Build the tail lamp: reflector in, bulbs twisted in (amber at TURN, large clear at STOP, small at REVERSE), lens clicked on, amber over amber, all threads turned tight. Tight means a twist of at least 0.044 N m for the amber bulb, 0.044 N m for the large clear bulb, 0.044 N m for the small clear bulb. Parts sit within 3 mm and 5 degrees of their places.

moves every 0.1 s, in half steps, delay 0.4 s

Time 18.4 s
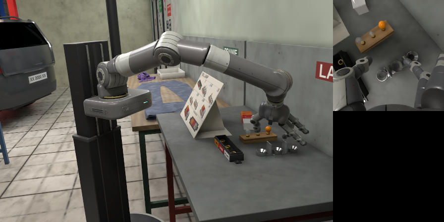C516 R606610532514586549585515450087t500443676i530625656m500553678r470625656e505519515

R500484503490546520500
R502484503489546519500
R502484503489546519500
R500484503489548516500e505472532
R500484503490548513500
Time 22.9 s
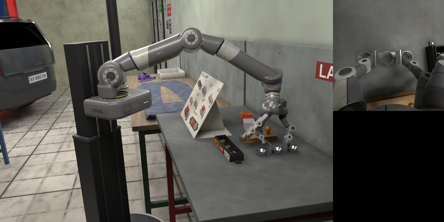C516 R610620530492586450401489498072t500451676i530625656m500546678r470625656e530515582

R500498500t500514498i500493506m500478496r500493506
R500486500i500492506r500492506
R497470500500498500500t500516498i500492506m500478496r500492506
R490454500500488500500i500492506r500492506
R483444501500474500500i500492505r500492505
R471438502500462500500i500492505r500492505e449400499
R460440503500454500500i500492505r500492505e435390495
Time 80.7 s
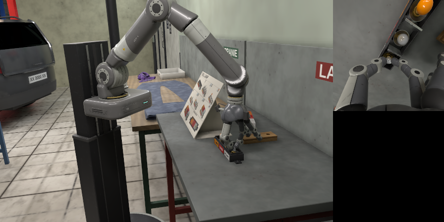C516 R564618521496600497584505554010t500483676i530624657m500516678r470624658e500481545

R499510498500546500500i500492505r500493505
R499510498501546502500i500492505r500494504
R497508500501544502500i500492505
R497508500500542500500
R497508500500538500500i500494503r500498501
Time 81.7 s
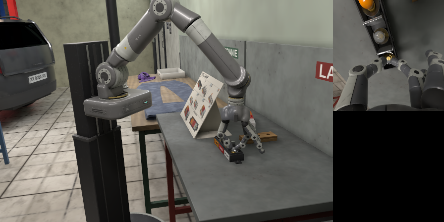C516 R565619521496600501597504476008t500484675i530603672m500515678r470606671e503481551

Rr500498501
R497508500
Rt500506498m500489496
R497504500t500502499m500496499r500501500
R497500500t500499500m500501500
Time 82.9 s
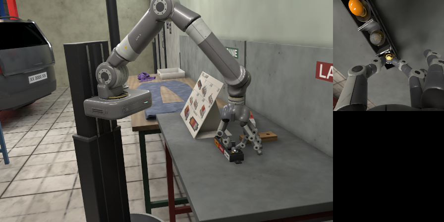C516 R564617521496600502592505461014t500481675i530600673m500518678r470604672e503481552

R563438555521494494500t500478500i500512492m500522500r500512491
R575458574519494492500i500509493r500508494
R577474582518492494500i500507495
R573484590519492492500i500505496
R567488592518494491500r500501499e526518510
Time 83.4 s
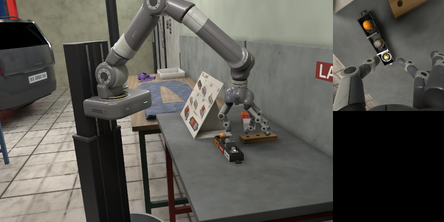C516 R571600527499599510594504465056t500460676i530614665m500539678r470618662e497475553

R560492597518494491500r500502498e523516513
R554494602520494490500e522518508
R548502604520494490500
R541508605519494488500r500503497
R532514609519494488500
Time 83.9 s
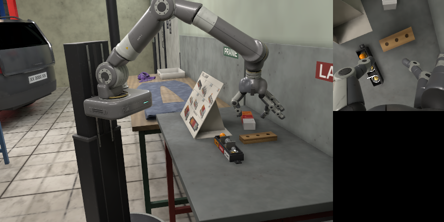C516 R591594551505596527596503472075t500450675i530624657m500548678r470623659e503480554

R524516613519494488500
R516522612519494488500
R510528611517496489500
R504536606517496489500
R498542595515496491500
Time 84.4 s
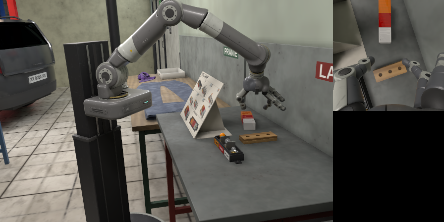C516 R603595582511589544598499479075t500450675i530624657m500548678r470623659e509485557

R497536568511498491500
R496528544508498494500
R497516522505500496500
R497508510
R498502501502500499500
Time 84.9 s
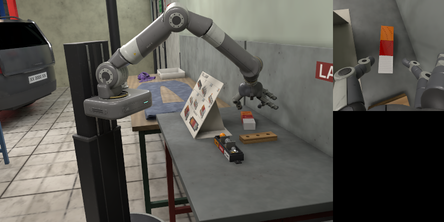C516 R605604611515581557598494483075t500450675i530624657m500548678r470622659e514490559

hold
hold
hold
R501512507
R503526513
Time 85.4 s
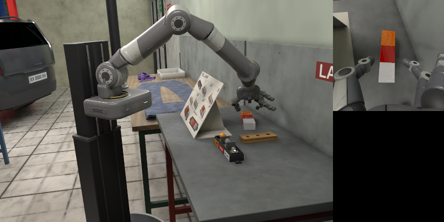C516 R604607615517579559598492483075t500450675i530624657m500548678r470622659e515493558

R505538519
R506544524
R504544522
R506538521
R505534519
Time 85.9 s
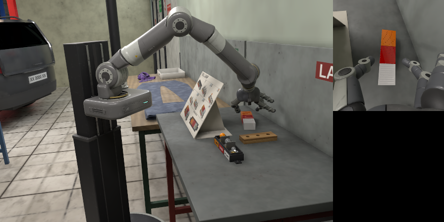C516 R605611617517579560598492483075t500450675i530624657m500548678r470622659e517495558

R504528515t500504500m500496500r500502498
R502518509t500505500m500495500
R501508504
Rt500505500m500495500
Rt500505500m500495500
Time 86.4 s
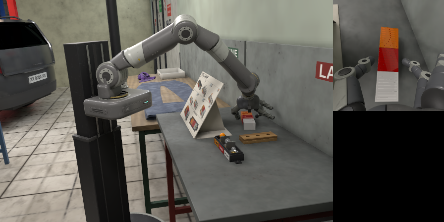C516 R606622623516579560598492483075t500450675i530624657m500548678r470622659e522503560

R500500500m500495500
Rt500505500m500495500
Rt500505500m500495500
Rm500495500
Rt500500501m500499500
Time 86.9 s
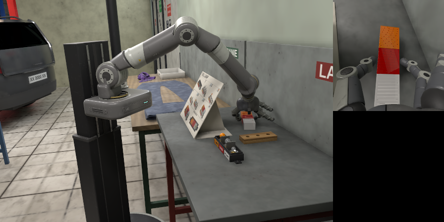C516 R606624624517579560598492483062t500456675i530624657m500541678r470621660e523505561

Rt500507499i500497502m500487497r500501499
R500498500t500516496i500493506m500475493r500498502
R500486500t500522494i500493506m500467489r500494505
R499468498500498500500i500492506m500469490r500492506
R500446490t500523494i500492506m500468490r500491506
R500430477500496500500i500492506r500493505
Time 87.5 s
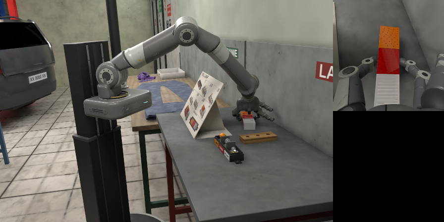C516 R606624624517579560598492483054t500460676i530623659m500537678r470621661e523505561

R497420454500492500500i500492505r500492505
R496420430500490500500t500522494i500492505r500492505
R496438407500490500500i500492505
R492460392501490502500i500492505r500495503
R487474386501490502500i500492504r500496502
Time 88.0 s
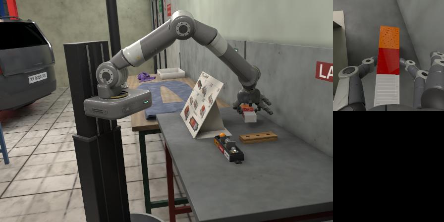C516 R606611621516579560599491486052t500461675i530611667m500536678r470610668e520498561

R484482381501490502500i500495502r500496502
R476486382501490502500
R470492384500490500500i500497501r500497501
R461498388500490500500
R451502391500490503500
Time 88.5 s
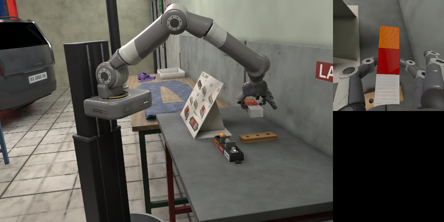C516 R604597593511579561599491495052t500461675i530599675m500536678r470601674e512492550

R442508396500490503500i500498501r500497501e476500463
R432512403500490500500
R424516415500490500500
R414520422500490503500
R411528435500492503500
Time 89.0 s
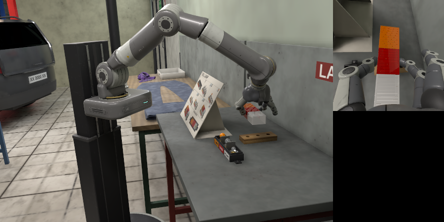C516 R594596563505579562600491503052t500461675i530596676m500536678r470597675e506493536

R413534446500492503500
R431530463501494502500
R454522477500496500500
R477514490
R489506496498498501500
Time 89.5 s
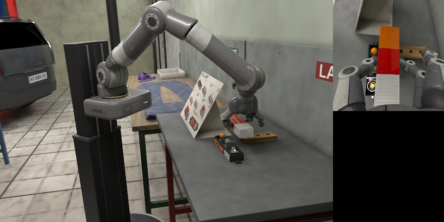C516 R571602541500578562599491511052t500461675i530594676m500536678r470595676e496491526

hold
hold
hold
R502508499501500504500
R503516500501500507500
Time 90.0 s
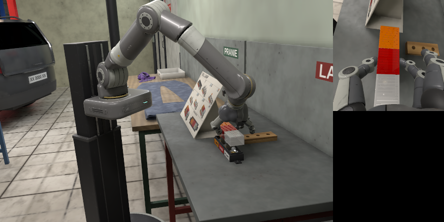C516 R562607537498579562599491514052t500461675i530594676m500536678r470595676e492490522

R506522501501500507500
R504524499499500508500
R503522498499500508500
R504520499501500507500
R502516499
R498512501
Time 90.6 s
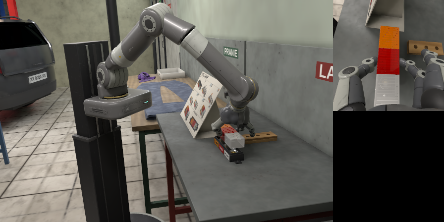C516 R563610537495578562599495514052t500461675i530594676m500536678r470595676e495493522

R494506505499500498500
R489502509499500496500
R489504506500500490500
R491508505500500487500
R494512502498500491500
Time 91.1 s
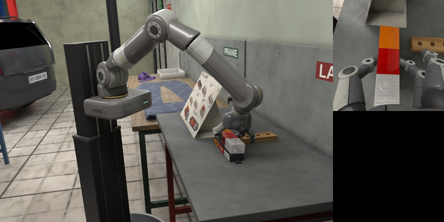C516 R563615536491578562599500514052t500461675i530594676m500536678r470595676e499498522

R498518501500500497500
R501522502
R501526502
R501530502
R501532502
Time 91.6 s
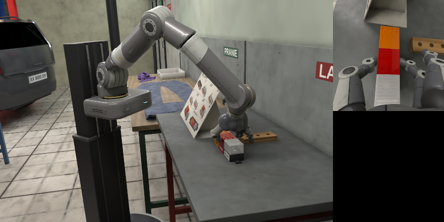C516 R562616537498579561599492514052t500462675i530594676m500536677r470595676e495495520

hold
hold
R498522501
R498514501
R500506503
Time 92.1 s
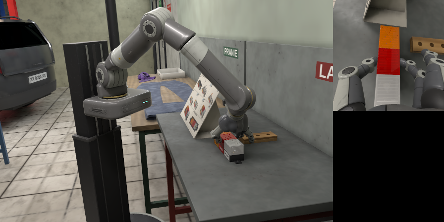C516 R562617537497578562599492514051t500462675i530594676m500536677r470595676e496497519

R500500503
R498498501
R498496501
hold
hold
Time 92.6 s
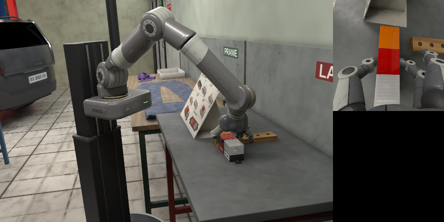C516 R562616537497579562599492514052t500461675i530594676m500536677r470595676e495496520

R501498502t500511498m500483496
R501500502t500500499m500499500
Rt500499500m500501500
hold
R499490498t500499500m500501500
R499474496t500498500m500502500
R498460491t500489500i500514493m500511500r500513493
R493452491t500489500i500520489m500512500r500517491
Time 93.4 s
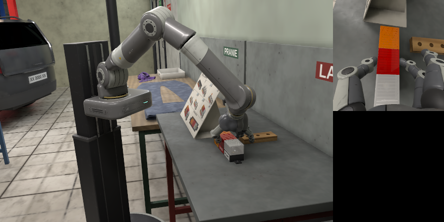C516 R562616537497579562599492514056t500459675i530594676m500538678r470595676e495496520

R478444494t500492500i500520488m500508500r500517490
R459434496i500516489r500516489
R445426497i500512491r500514490
R440426498i500509493r500511492
R450440498r500506495
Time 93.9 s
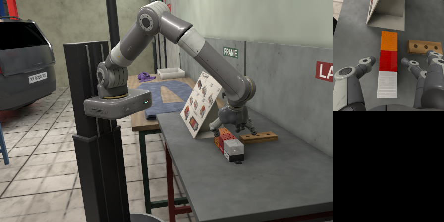C516 R561607535498579562599492514074t500451675i530609669m500548678r470608670e492491521

R467460500i500502498
R483480501r500501499
R492492499i500501499r500504497
R497496500i500503497
Rr500502498
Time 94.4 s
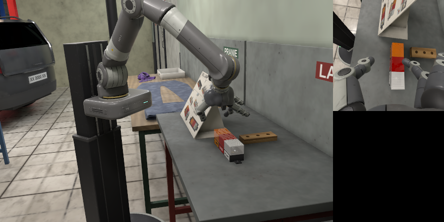C516 R547589535498579561599491514076t500449675i530624658m500549678r470623658e479476528

Ri500503497
Ri500503497
hold
hold
hold
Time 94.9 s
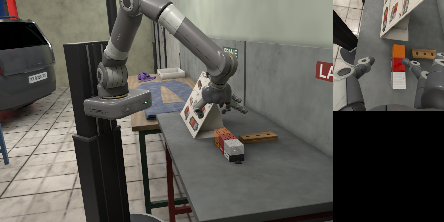C516 R546587535497579562599492514076t500449675i530623659m500549678r470625657e477474529

hold
hold
hold
hold
hold
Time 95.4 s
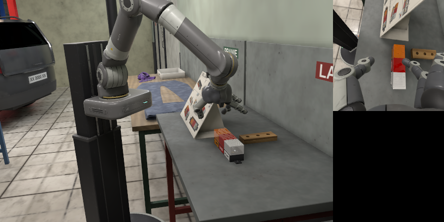C516 R546587535497579562599492514076t500449675i530622659m500549678r470625657e477474529

hold
hold
hold
hold
hold
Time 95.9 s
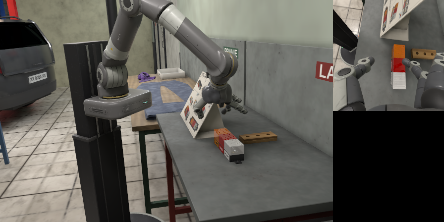C516 R546587535497579562599492514076t500449675i530622659m500549678r470625657e477474529

done
